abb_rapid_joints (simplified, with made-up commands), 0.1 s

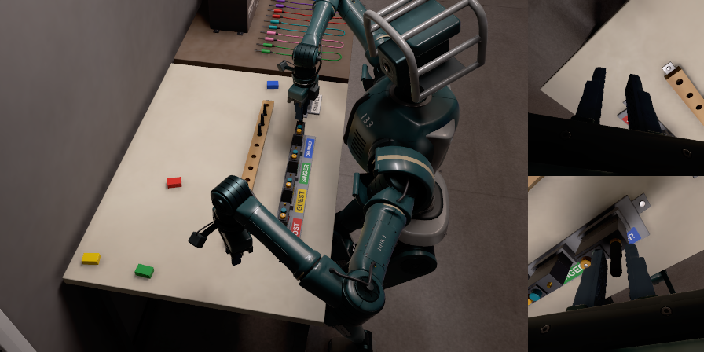R joints 118 50 -106 136 -73 82 -78, 299 -163 991, -1 0 -100, -35 -94 1, 20. L joints 111 80 -91 107 -81 107 -116, 382 409 1055, 1 0 -100, 58 -82 1, 23. Torso joints 367. Base. Camera 217 989 1995, 11 -65 -75, -98 -18 1
T_ROB_R: MoveAbsJ [117.8,50.1,-105.9,136.0,-73.1,82.0,-77.6], v10, fine, tool0;
T_ROB_R: g_MoveTo 20.4;
T_ROB_L: MoveAbsJ [111.2,79.7,-91.2,107.2,-80.6,106.9,-115.9], v10, fine, tool0;
T_ROB_L: g_MoveTo 22.6;
Set_torso [366.9];
Set_base [0.0,0.0,0.0];

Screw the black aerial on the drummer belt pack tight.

T_ROB_R: MoveAbsJ [115.4,50.5,-103.3,136.0,-73.8,83.4,-108.5], v150, fine, tool0;
